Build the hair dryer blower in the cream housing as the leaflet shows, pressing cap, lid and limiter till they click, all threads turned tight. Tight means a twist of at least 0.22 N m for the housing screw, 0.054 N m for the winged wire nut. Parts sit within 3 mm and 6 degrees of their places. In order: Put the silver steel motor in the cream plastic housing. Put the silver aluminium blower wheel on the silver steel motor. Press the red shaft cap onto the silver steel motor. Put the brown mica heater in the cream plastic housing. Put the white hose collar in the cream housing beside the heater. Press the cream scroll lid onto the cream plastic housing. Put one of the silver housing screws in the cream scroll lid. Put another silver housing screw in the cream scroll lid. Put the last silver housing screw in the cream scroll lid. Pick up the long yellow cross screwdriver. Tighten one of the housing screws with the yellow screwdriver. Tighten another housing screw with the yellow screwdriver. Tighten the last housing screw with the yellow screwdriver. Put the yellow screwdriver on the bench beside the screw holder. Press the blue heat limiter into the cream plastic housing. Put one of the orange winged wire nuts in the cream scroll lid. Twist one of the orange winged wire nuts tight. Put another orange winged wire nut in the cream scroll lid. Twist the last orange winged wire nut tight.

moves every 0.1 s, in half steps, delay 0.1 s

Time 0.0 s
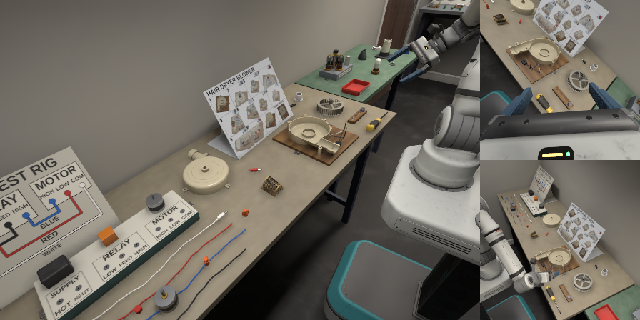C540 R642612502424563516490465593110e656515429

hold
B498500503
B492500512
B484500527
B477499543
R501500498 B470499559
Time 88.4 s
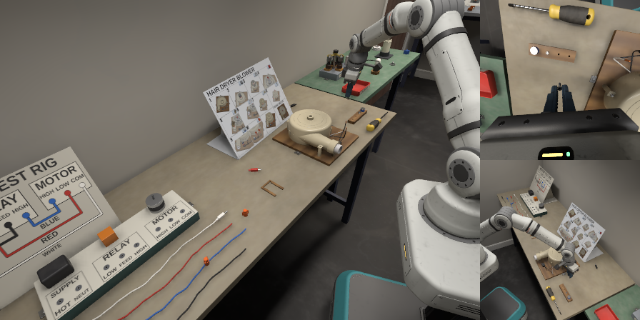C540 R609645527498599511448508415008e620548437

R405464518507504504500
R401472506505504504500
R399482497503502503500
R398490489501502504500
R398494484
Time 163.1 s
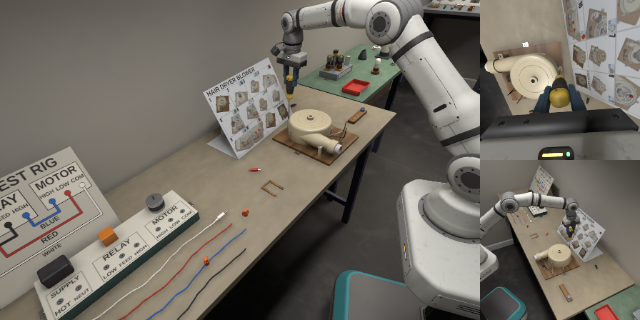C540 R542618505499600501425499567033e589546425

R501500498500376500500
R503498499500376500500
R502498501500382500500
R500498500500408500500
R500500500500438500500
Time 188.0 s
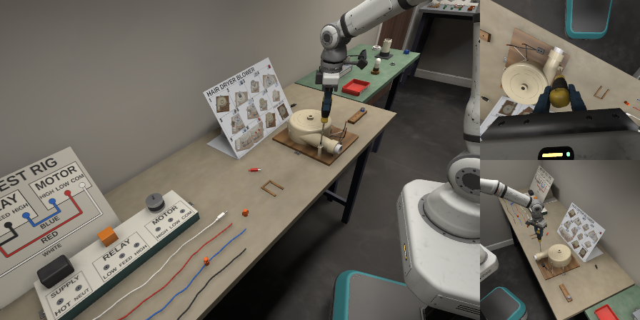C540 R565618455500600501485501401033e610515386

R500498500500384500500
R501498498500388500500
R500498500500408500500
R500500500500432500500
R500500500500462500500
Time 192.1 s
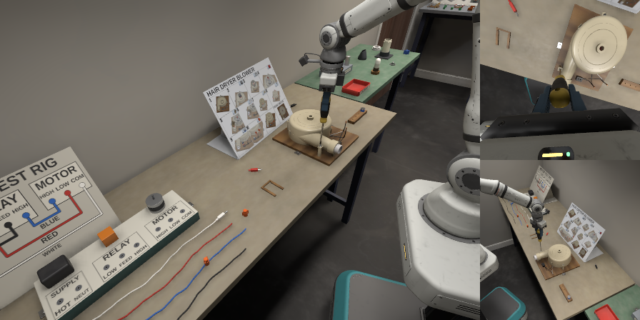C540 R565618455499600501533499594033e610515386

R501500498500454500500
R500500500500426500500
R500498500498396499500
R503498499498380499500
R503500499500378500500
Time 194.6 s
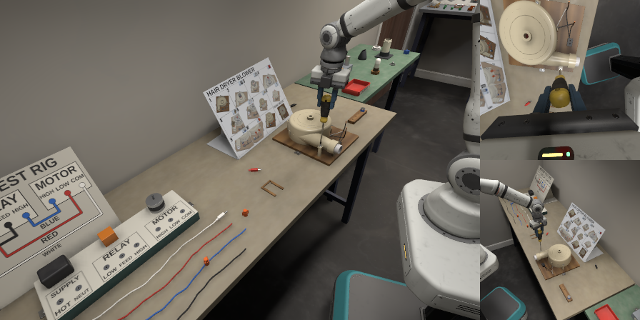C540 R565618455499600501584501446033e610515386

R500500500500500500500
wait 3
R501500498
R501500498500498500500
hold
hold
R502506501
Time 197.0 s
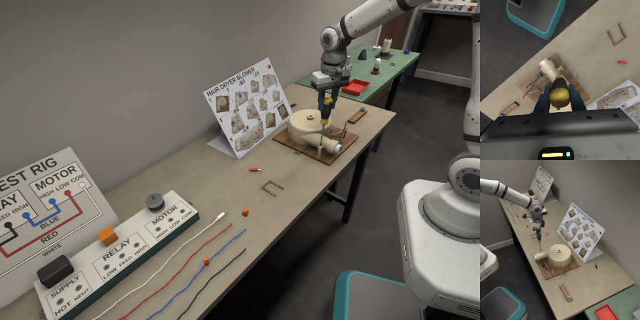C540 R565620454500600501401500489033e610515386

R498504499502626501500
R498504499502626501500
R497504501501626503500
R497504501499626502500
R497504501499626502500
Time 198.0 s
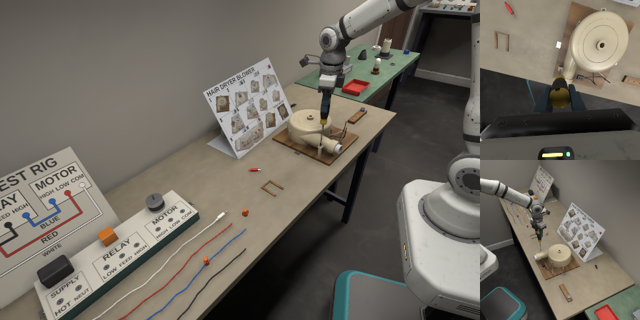C540 R565620454500600501549500587033e609515386

R500490500502456501500
R503494499500406500500
R501498498500382500500
R500500500500376500500
R501500498500376500500
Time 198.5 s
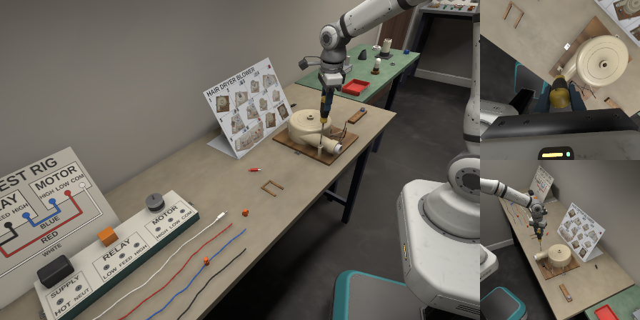C540 R565618454499600501489499599033e610515386

R503498499498376499500
R503498499498376499500
R502500501500376500500
R502500501500376500500
R502498501501376498500
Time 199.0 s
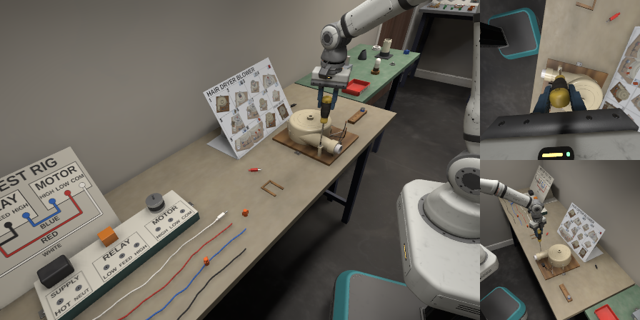C540 R565618454499600501406499534033e610514386

R502500501501376498500
R502500501500376500500
R502500501500376500500
R501498503500376500500
R499498502501376498500
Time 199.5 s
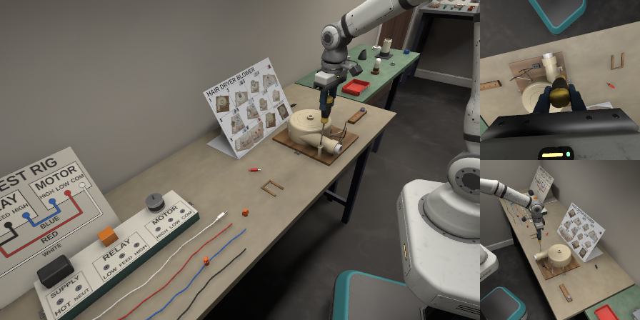C540 R566618454499600501428500430033e610514386

R499500502501376498500
R499500502501376498500
R499498502500376500500
R497498501500374500500
R498500499500378500500
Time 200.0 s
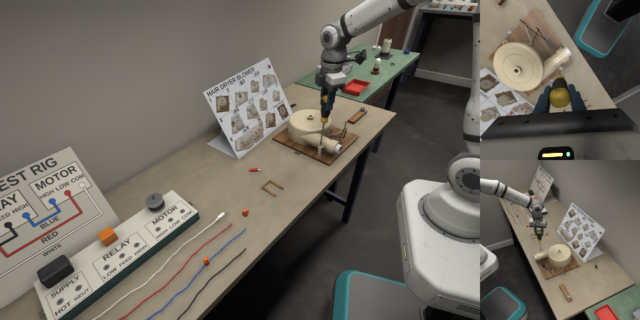C540 R565618455499600501531501405033e610515386

R500500500501400498500
R500500500500426500500
R500498500500460500500
R500498500500486500500
hold
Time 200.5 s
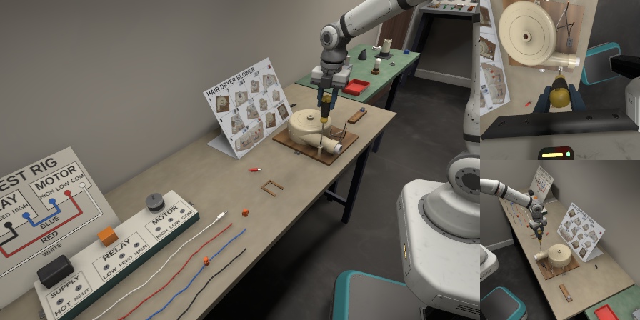C540 R565618455500600501584501446033e610515386

hold
R500500500500500500500
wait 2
R500508500
R500514500500504500500
R502510501500524500500
R502504501500552500500
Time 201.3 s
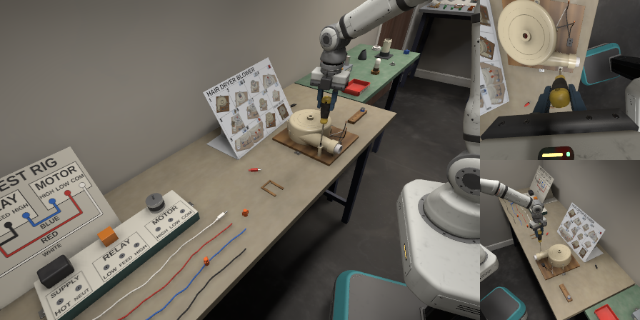C540 R565620455500600501584501445033e609515387

R502504501500586500500
R503504499500610500500
R501504498500622500500
R501504498500626500500
R501504498500626500500
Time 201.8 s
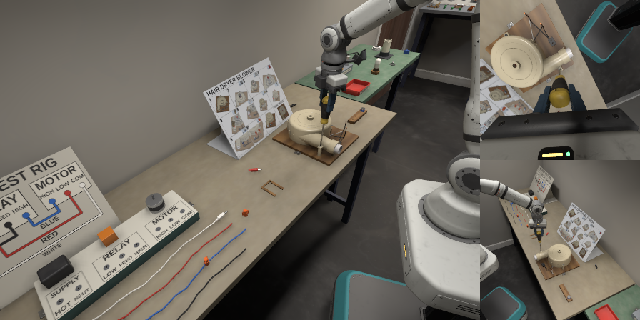C540 R566620455500600501522501402033e610515386

R501504498499626502500
R501504498499626502500
R498504499499626502500
R498506499500626500500
R498506499500626500500
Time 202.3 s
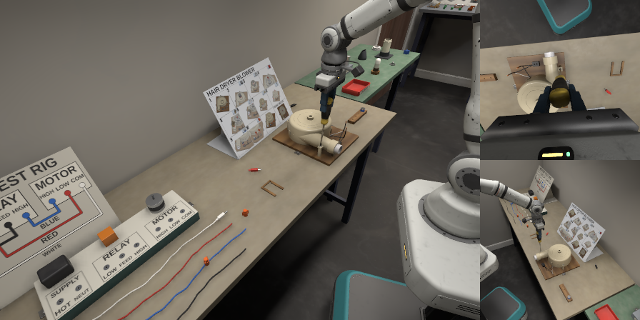C540 R566620454500600501421500438033e610515386

R498504499501626503500
R498504499501626503500
R498504499502626501500
R497506501502624501500
R497504501501624503500
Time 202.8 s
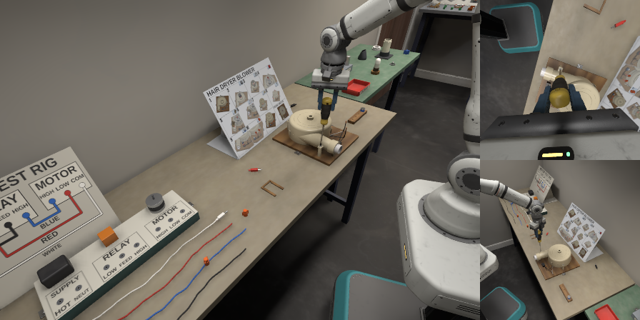C540 R565620454500600501410500544033e609515386

R499504502501626503500
R497504501502626501500
R497504503502626501500
R499504504502626501500
R501504503501618503500
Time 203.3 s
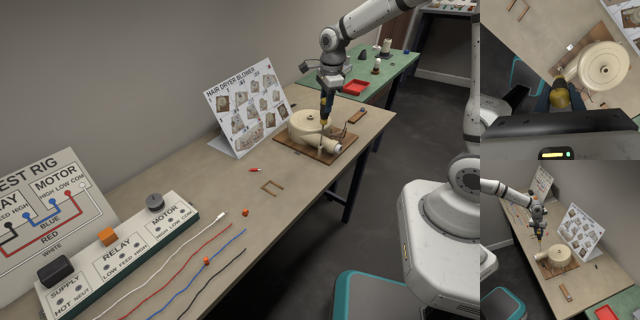C540 R565620454500600501500499600033e609515386

R499498502502576501500
R499490502502522501500
R500490500500456500500
R503494499500406500500
R501498498500382500500
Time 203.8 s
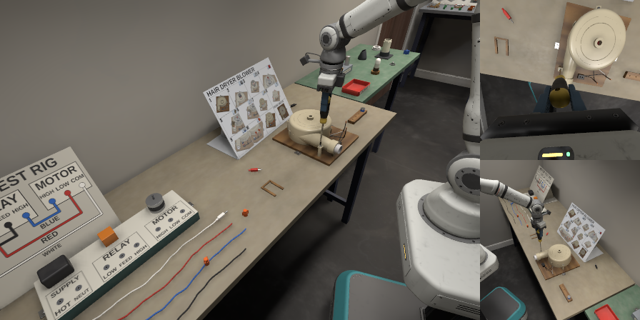C540 R565619454499600501541499591033e610515386

R500498500500378500500
R501498498500376500500
R503500499501376498500
R503500499501376498500
R502500501498376499500
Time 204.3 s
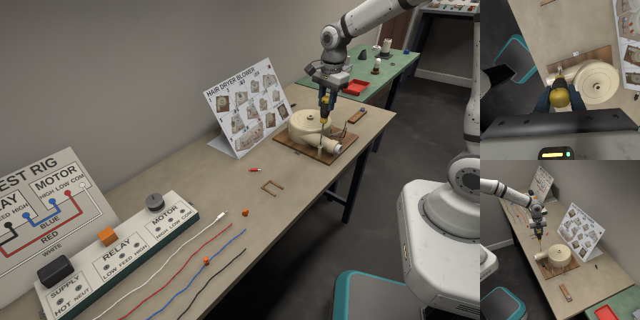C540 R565619454499600501438499579033e610514385

R502498501498376499500
R502500501500376500500
R502500501500376500500
R502500501501376498500
R501498503501376498500
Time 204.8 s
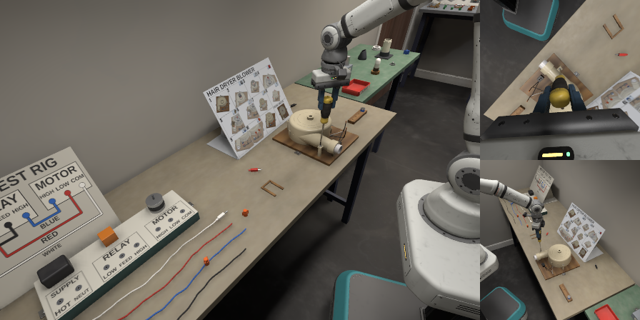C540 R565619454499600501402499479033e610514386

R499498502500376500500
R499498502500376500500
R499500502500376500500
R500500500501376498500
R500500500501376498500
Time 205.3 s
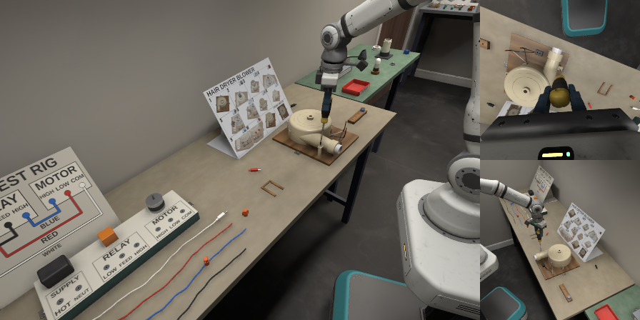C540 R565619455499600501476501403033e610515386

R500498500500374500500
R499498502500378500500
R499498502500400500500
R498500499500426500500
R498500499500460500500
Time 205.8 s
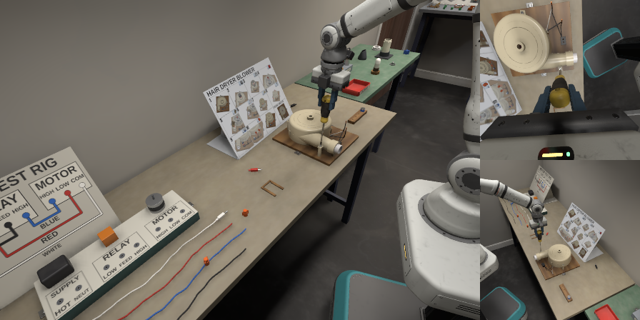C540 R565618455499600501573501432033e610515386

R500500500500484500500
hold
hold
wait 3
R503498499
hold
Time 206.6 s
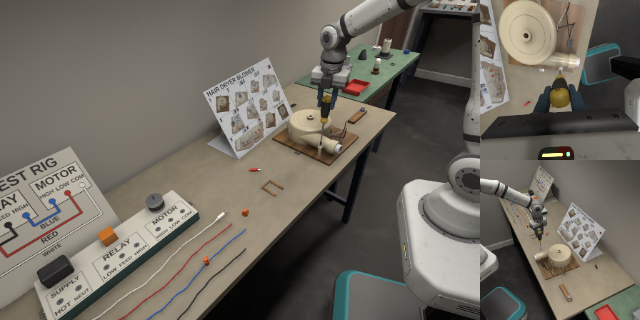C540 R565619455499600501584501447033e610515386

hold
hold
R498508499
R500514500500504500500
R500512500500526500500
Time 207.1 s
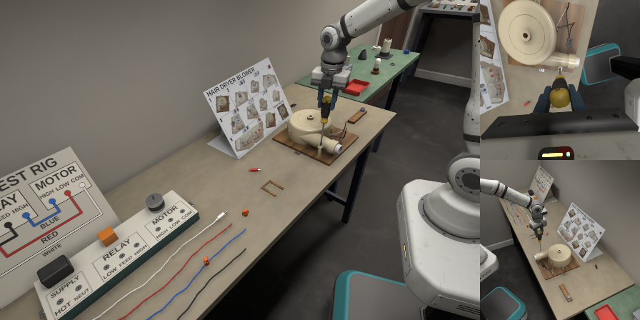C540 R565620455499600501584501446033e610515386

R502504501500554500500
R502504501500586500500
R502504501500610500500
R503504499500622500500
R503504499500626500500
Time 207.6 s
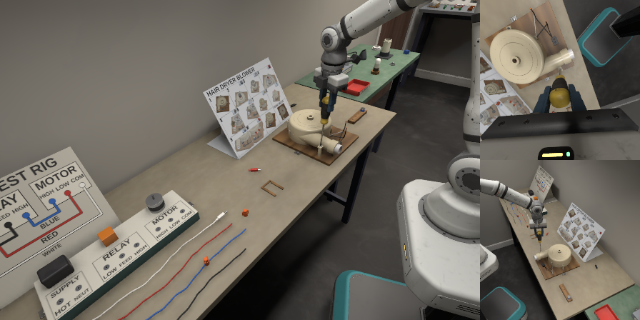C540 R566620455499600501532501405033e610515387

R501504498500626500500
R501504498500626500500
R501504498500626500500
R501504498500626500500
R499504497500626500500
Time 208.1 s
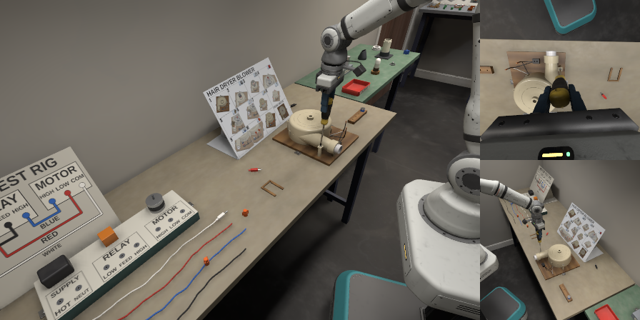C540 R566620454499600501429500430032e610515386

R499504497500626500500
R499504497500626500500
R498504499499624502500
R498504499499624502500
R498504499499626502500
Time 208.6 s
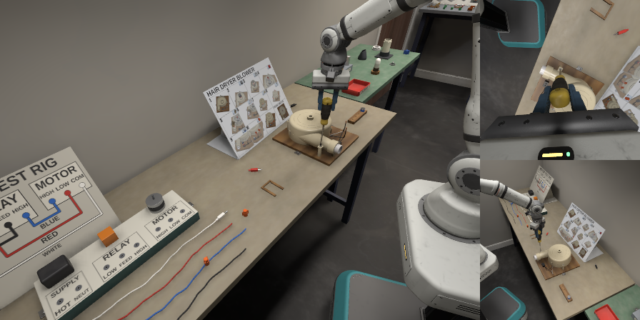C540 R565620454500600501406499533032e610515386

R498504499500626500500
R498504499500626500500
R497504501502626501500
R499504502502626501500
R499504502501626503500
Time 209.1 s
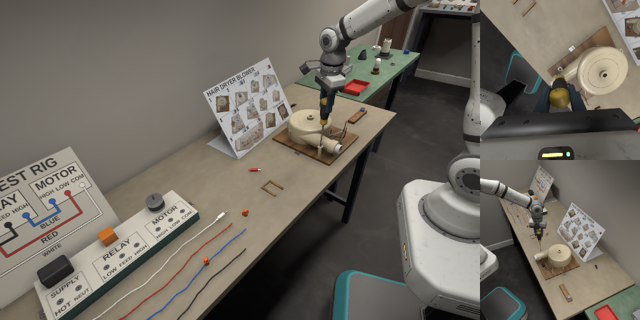C540 R565620454500600501489499599032e609515386

R501504503499618502500
R499498502500576500500
R500490500500522500500
R500490500500456500500
R501492498500406500500
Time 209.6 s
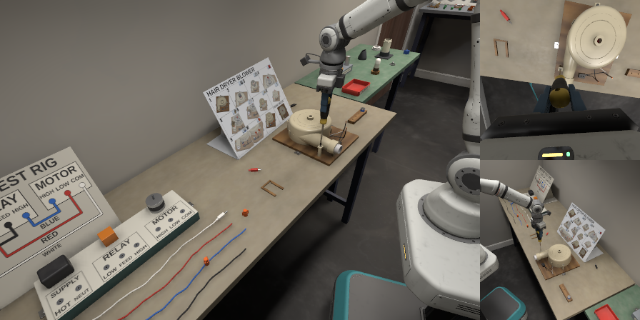C540 R565619454499600501549500587033e609515386

R501498498500382500500
R501500498500376500500
R503500499500376500500
R503498499500376500500
R503498499500376500500
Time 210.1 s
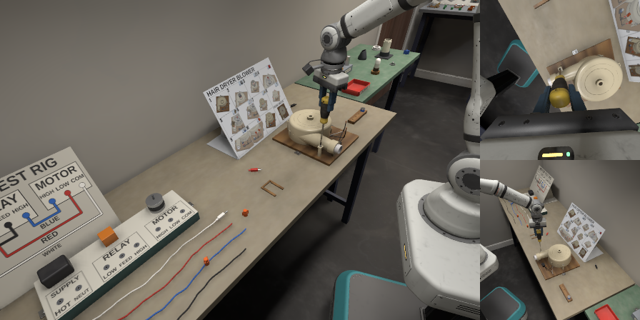C540 R565619454499600501447499585033e610514386

R503500499501376498500
R502500501501376498500
R502500501499376497500
R502500501498376499500
R501500503500376500500
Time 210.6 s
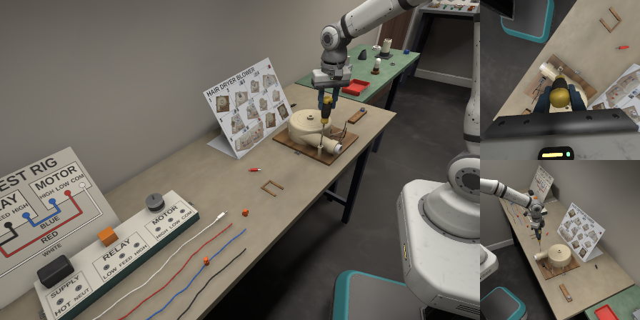C540 R566619454500600501401500490033e610514385

R501498503500376500500
R501498503500376500500
R501500503500376500500
R499500502501376498500
R499498502501376498500
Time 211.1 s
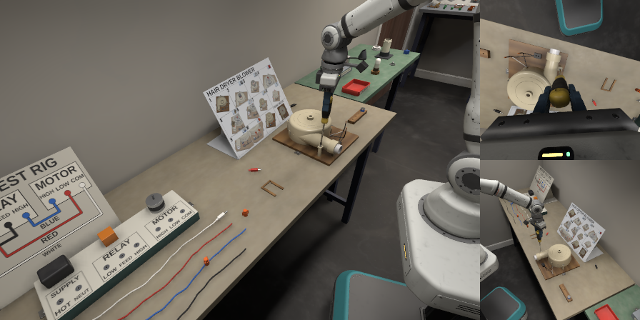C540 R566619455499600501466500406033e610515386

R497498501500376500500
R499500502500376500500
R499500502500380500500
R498498499500398500500
R498498499500424500500
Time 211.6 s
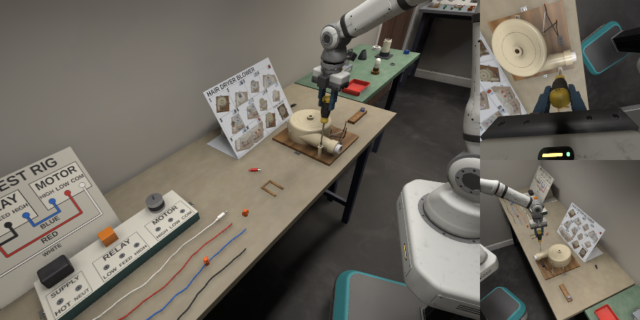C540 R565619455500600501568501426033e610515386

R500500500500460500500
R500500500500486500500
hold
hold
R500506500
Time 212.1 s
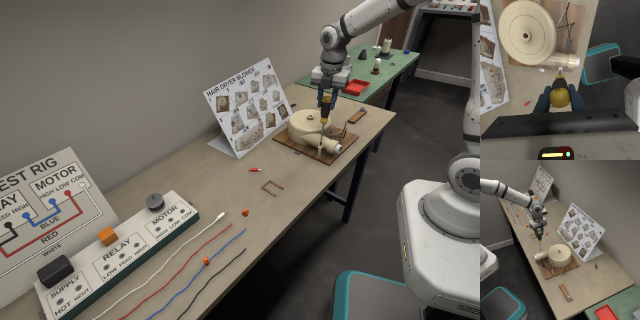C540 R565619455499600501584501446033e610515386

R500512500500504500500
R500512500500522500500
R502506501500548500500
R503506499500580500500
R503506499500604500500
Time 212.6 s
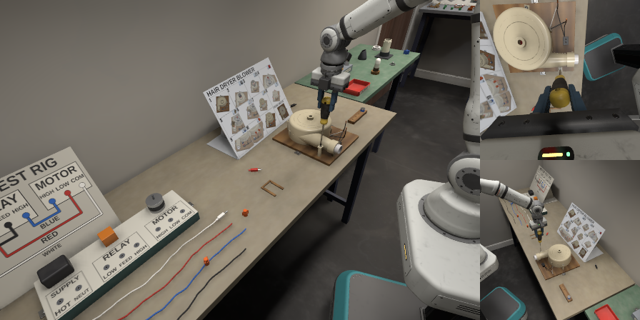C540 R565620455499600501570501428033e609515387

R501506498500614500500
R501506498500616500500
R501506498500618500500
R501506498500618500500
R501506498499618502500
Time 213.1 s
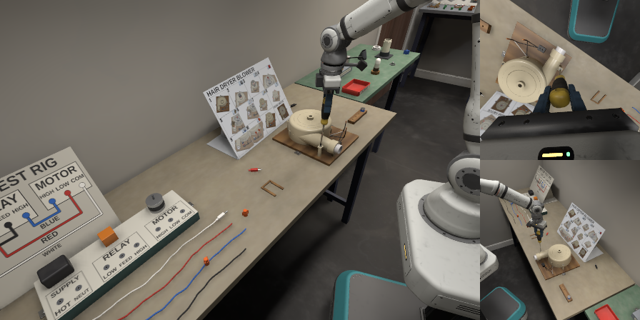C540 R566620455500600501475501403032e610515386

R501506498499618502500
R501506498499618502500
R499506497500612500500
R498506499500586500500
R500506500500556500500
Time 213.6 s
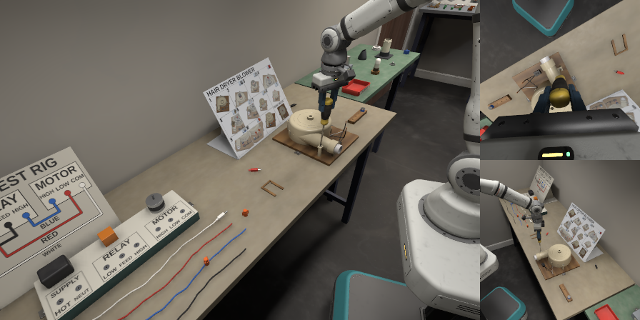C540 R566620454500600501405500470032e610515386

R500508500499540502500
R500508500499538502500
R498508499500538500500
R498508499500538500500
R500508500500536500500
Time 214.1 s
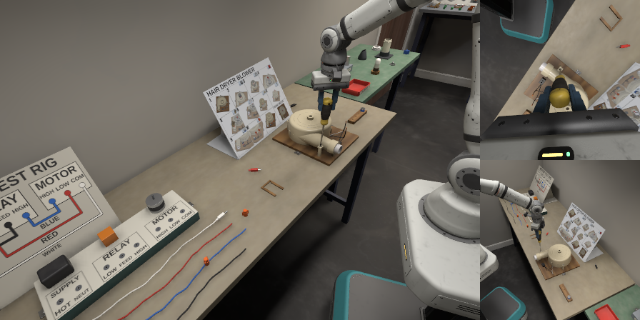C540 R565620454500600501400500506033e609515386

R500506500499536502500
R500506500499536502500
R498506499500536500500
R498506499500538500500
R500506500500538500500
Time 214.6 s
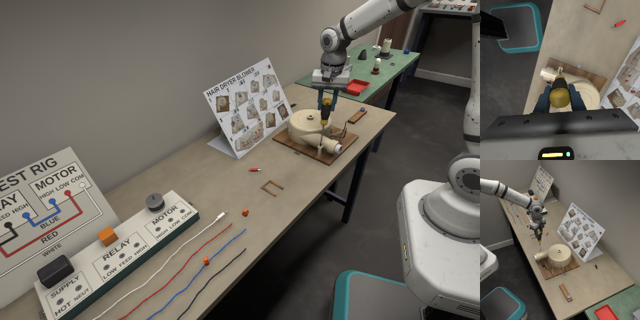C540 R565620454500600501407500537033e609515386

R500506500499536502500
R500506500500536500500
R498506499500536500500
R498506499500538500500
R500506500502538501500
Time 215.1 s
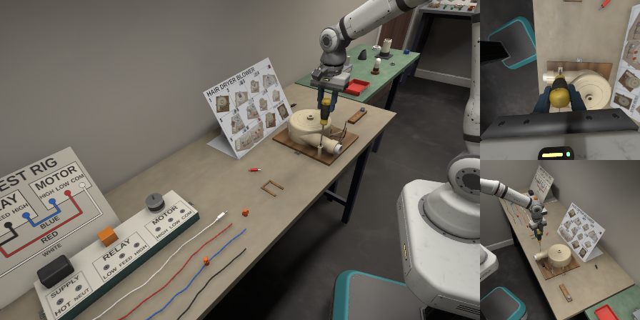C540 R565620454500600501424499564033e609515386

R500506500499536502500
R500506500499528502500
R500500500500492500500
hold
hold
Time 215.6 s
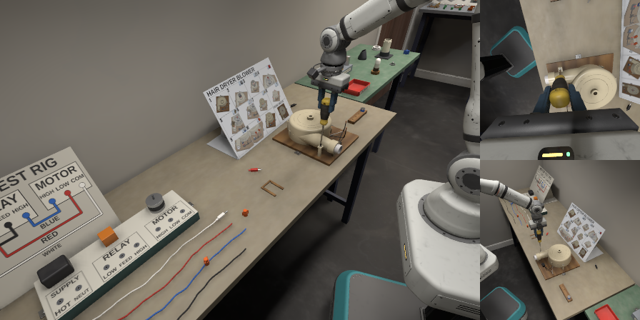C540 R565620454500600501432499573033e609515386

R500500500
hold
R500500500500504500500
R500504500500514500500
R497506501500520500500
R497508501500514500500
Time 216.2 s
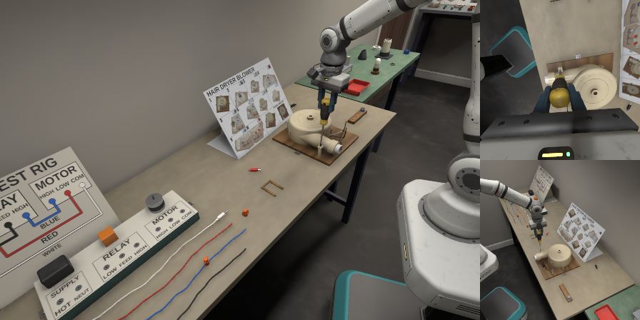C540 R565620454500600501437499577033e609515386

hold
hold
R500502500502490501500
R500498500502478501500
R500498500500480500500
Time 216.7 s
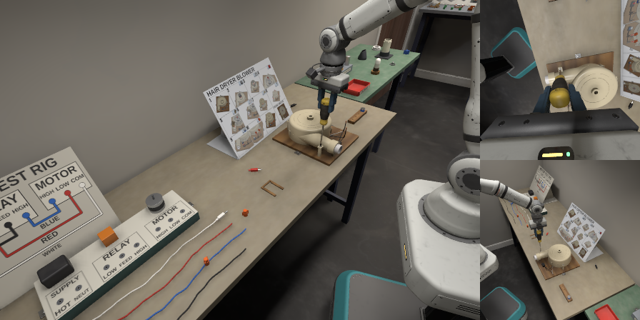C540 R565620454500600501435499576033e609515386

hold
hold
R503472503501500503500
R511446510502498501500
R538440530510488497500
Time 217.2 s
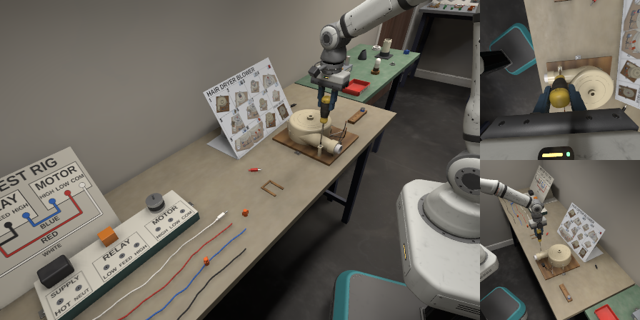C540 R565617455499600501430498572033e610514385

R564456549518474491500
R567476552518458485500
R559496545516448478500
R550508540511444474500
R548512538507444473500
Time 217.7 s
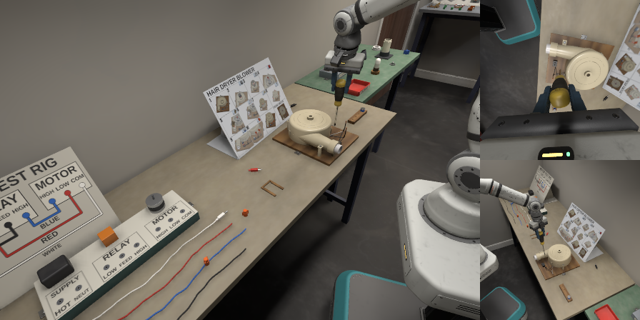C540 R580609465508598516411500545033e615513382

R549514536505444472500
R547516535504444470500
R545516534500444468500
R545516534498446468500
R545516534496446469500
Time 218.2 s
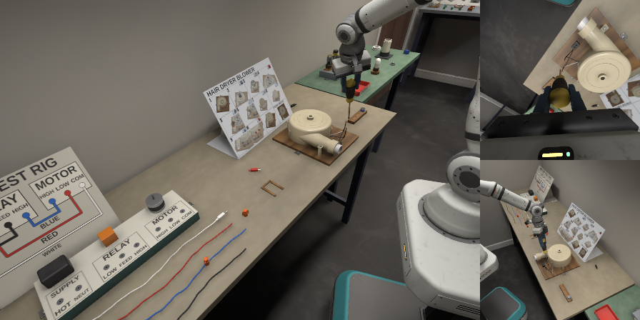C540 R592613475523594526403525497033e614514385

R545516534494448468500
R543516534494448468500
R543516534492448468500
R544516532490448467500
R544516532488448466500
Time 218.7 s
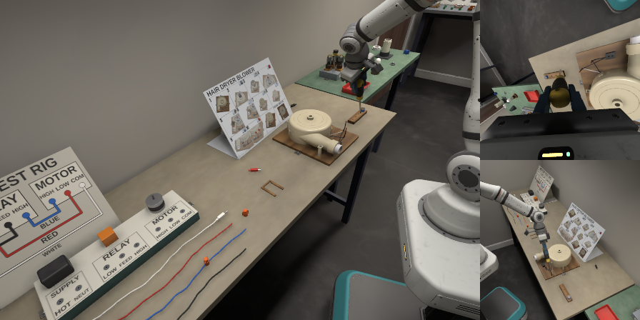C540 R604618484535587534426548452033e614516391

R544514532488450466500
R544514532486450466500
R543514534484450465500
R542516533484450467500
R542516533484452467500
